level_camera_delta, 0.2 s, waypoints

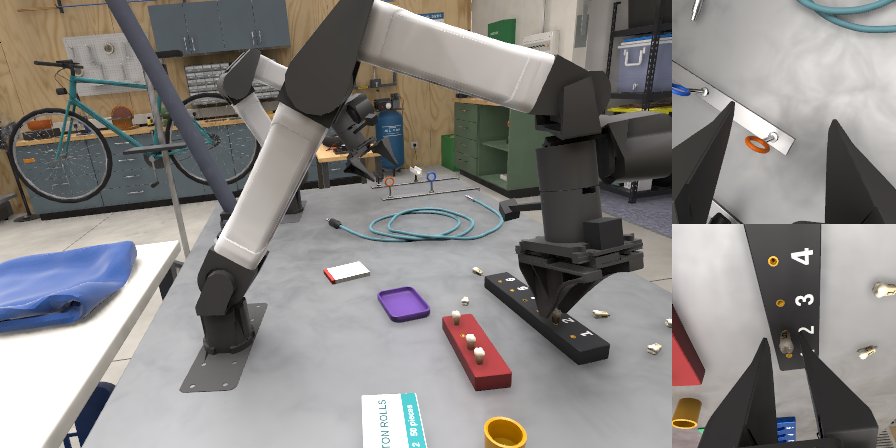R 241 284 451, 7 97 -22, 96 -1 27, 24. L 104 231 1085, 52 82 -24, -83 41 -39, 75. Camera 326, -3 32 95, 100 9 0

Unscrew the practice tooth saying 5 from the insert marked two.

R502501501501544501500 L500500500
